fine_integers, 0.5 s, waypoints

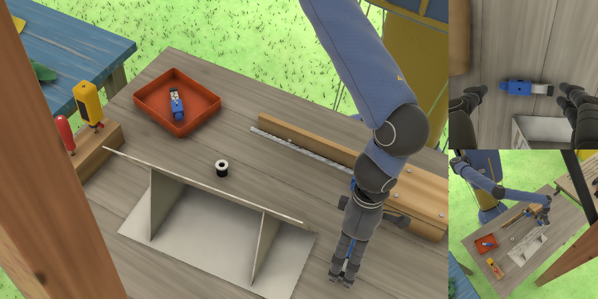R 847 271 46, -1 0 -100, 97 24 -1, 137, tips 0 -81 176, 15 79 178, -15 79 178. Camera 1431 461 1043, -47 -44 -76, -65 76 -4
84723,27108,4587,-19371,-24709,117,13732,0,-8082,17636,1517,7912,17792,-1517,7888,17811

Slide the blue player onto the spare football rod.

85020,26976,2223,-19480,-24622,110,13773,0,-8085,17641,1517,7956,17782,-1517,7932,17801
